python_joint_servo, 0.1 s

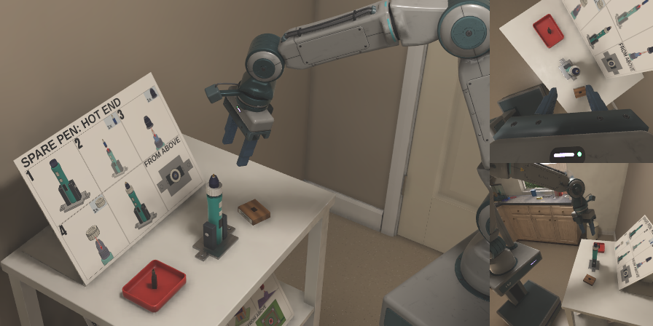R joints -15 18 23 96 -9 52 143, 513 298 268, 22 15 -96, 96 -23 18, 56. Torso joints 483. Camera -438 1085 1151, 61 -52 -60, -65 -76 0
arm.servo_j([-0.261, 0.313, 0.399, 1.681, -0.165, 0.905, 2.500])
arm.gripper.move(0.056)
torso.move(0.483)

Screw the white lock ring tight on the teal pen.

arm.servo_j([-0.241, 0.243, 0.404, 1.757, -0.141, 0.853, 2.485])
